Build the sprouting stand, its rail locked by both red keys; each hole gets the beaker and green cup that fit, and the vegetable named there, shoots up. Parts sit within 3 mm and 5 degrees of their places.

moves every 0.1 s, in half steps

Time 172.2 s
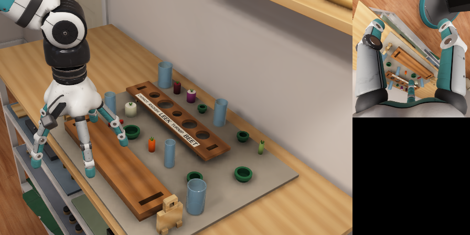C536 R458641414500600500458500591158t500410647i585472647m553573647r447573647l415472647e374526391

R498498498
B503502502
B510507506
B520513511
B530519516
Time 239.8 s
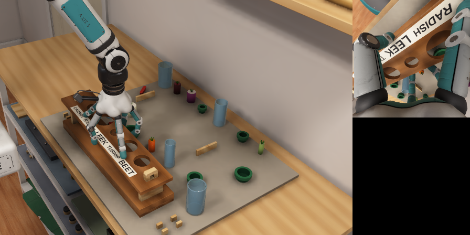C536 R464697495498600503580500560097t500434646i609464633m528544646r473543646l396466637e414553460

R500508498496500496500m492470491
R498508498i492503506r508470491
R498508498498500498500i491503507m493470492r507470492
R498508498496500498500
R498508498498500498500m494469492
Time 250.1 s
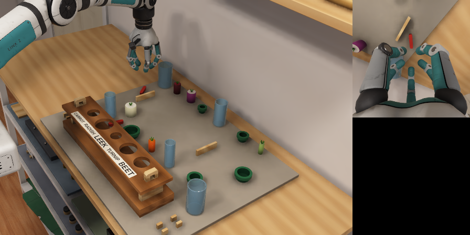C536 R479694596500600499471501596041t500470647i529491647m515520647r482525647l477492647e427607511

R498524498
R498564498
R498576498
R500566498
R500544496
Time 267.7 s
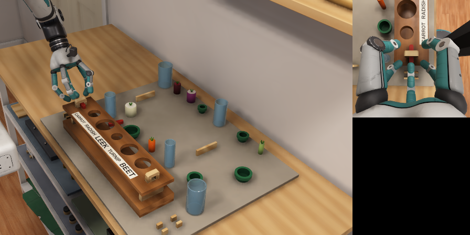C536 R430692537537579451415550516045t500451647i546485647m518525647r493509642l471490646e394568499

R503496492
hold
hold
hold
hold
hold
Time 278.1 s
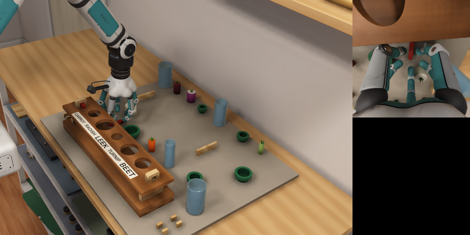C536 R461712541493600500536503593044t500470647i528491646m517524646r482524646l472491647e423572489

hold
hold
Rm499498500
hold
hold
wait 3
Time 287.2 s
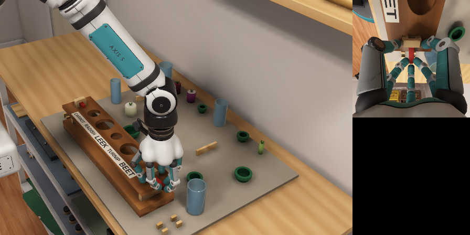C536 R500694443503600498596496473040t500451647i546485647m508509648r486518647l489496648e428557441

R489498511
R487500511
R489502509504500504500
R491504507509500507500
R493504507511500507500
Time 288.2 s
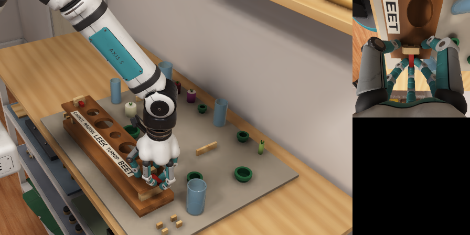C536 R496695448497600506596504473042t500451647i546485647m508510648r485521648l488497648e429558441

hold
hold
Rm504505501r496506500l494498501
Rr496505499
Rm503506500r496505499l493499500
Rm503506500r495505499l494498500
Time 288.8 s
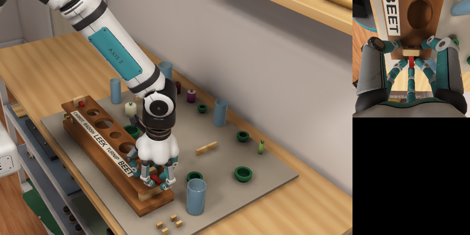C536 R496695448497600506596505473050t500451647i546485647m511514648r482526647l483495648e429558441

Rm504506500r495505500l494498500
Rm505506501r498503501l494498500
Rm504505500r501499501l494498500
Rm504506499r502498500l494498499
Rm503505499l494498499
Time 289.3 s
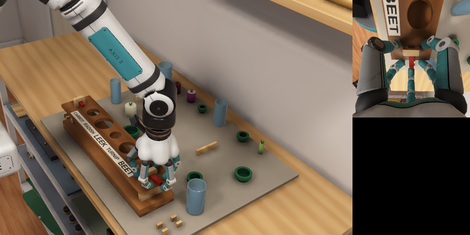C536 R496695448497600506596505473057t500451647i546485647m517522648r480527647l475492648e429558441

Rm502503499l495498499
Rm501502499
hold
hold
R498496498504500504500
R500492498507500505500
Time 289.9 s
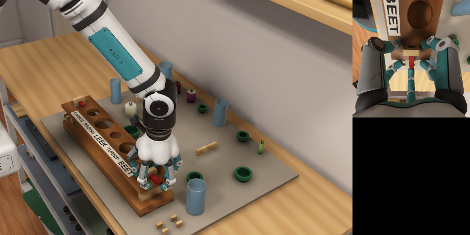C536 R496695448496600508596506473059t500451647i546485647m518524647r480527647l471491647e429558441

R502490496513502511500
R501488494518502514500
R503486494522500518500
R503484494526500519500
R503484494528502521500
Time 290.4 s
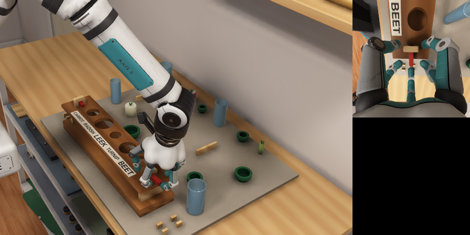C536 R497692448482595525594524475059t500451647i546485647m518525647r480527647l471491647e435561436

R503484494526502521500
R503486494524502520500
R502486496524502518500
R500488496522500516500
R498490498515500512500
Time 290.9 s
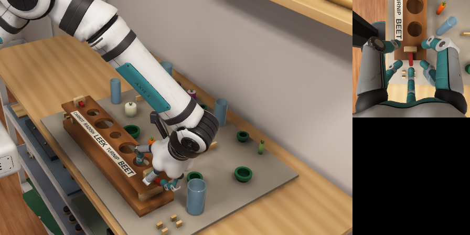C536 R497688447466582546587546482059t500451647i546485647m518525647r480527647l471491647e443569430

R493494507509500507500
R488498515
R489506511
R494512505
Rr501499500
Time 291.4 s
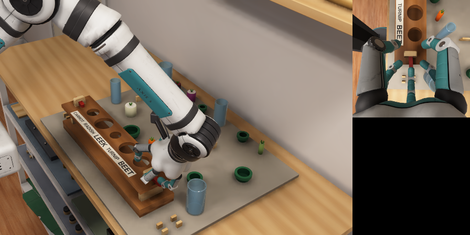C536 R496689449464579549586549484058t500451647i546485647m518525647r481526647l471491647e444570429

R498502498
R501494494r499501500
R506490485r498503500
R512498479r499502500
R514508476r500501500
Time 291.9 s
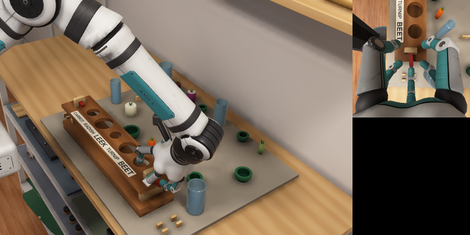C536 R498688446464579549586549484059t500451647i546485647m518525647r480527646l471491647e445571428

R510514481r500499500
R507514487
R501508494r500499500
hold
R498498500
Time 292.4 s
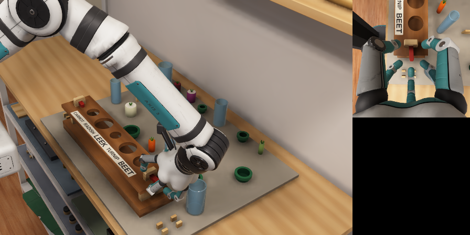C536 R500691443463579549586549484059t500451647i546485647m518525647r481526646l471491647e447574427

hold
Rr504495501
hold
Rr504495501
Rr505493500
Rr504494499
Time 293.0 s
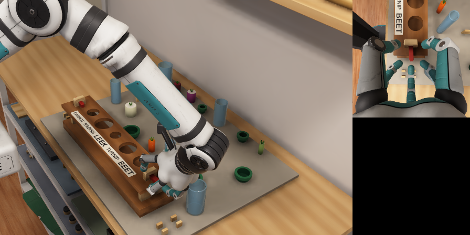C536 R500691443464579549586549484053t500451647i546485647m518525647r485520648l471491647e447574427

hold
hold
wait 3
R494500505500502502500
R493500509502502502500
R491500511
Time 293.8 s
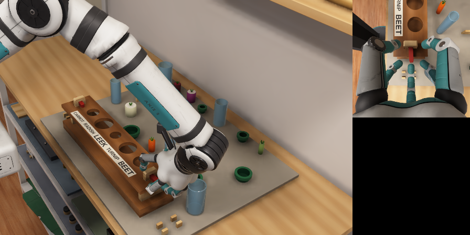C536 R499692444463579550585550483051t500451647i546485647m518525647r488517647l471491647e447574427

R491500509
R491498509r501500500
R487500511r502499500
R485500514r503498500
R486500516r506495498
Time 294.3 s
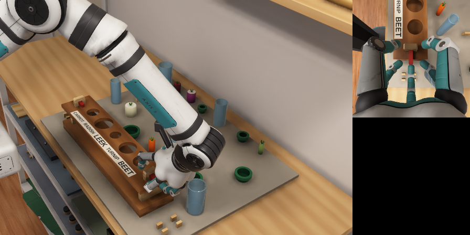C536 R498692446464579549585550483054t500451647i546485647m518525647r485521649l471491647e447573428

R486500516r508491496
R484500516r509489494
R484500516
R487500513
R489500509
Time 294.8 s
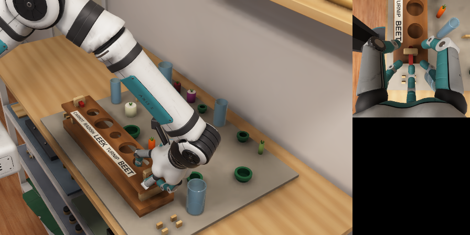C536 R496692448464579549585549483053t500451647i546485647m518525647r486521648l471491647e446572429

R491498507
hold
hold
Rr508490495
Rr508490495
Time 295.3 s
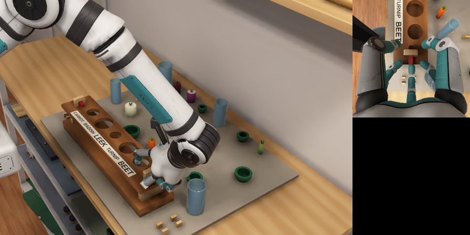C536 R496692449464579549585549483052t500451647i546485647m518525647r488519648l471491647e445571429

Rr507490495
Rr507490495
Rr507491495
Rr507491494
hold
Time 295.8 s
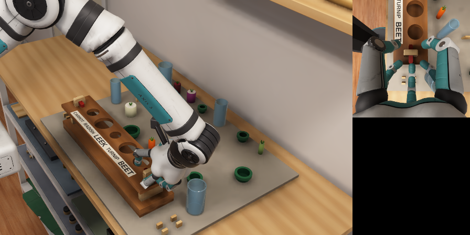C536 R496692449464579549585550483049t500451647i546485647m518525647r491516646l471491647e445572429

hold
hold
R494498503
R494498503
R496498504
